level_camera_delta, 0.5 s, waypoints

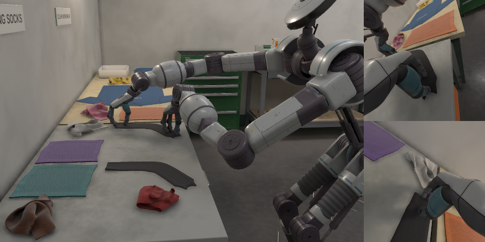R -333 573 1776, 1 100 0, -100 1 -4, 32, tips 21 32 153, 30 84 155, 6 85 154. L -44 573 1644, 0 100 0, 61 0 -80, 33, tips 21 -31 153, 30 -84 154, 6 -85 154. Base. Camera 1394, 0 30 95, 100 -1 0

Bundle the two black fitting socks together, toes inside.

R501503501500500500484t501512498i500491498m500496499 L499502501500500500480t501484496i500509498m500505499 B500500500
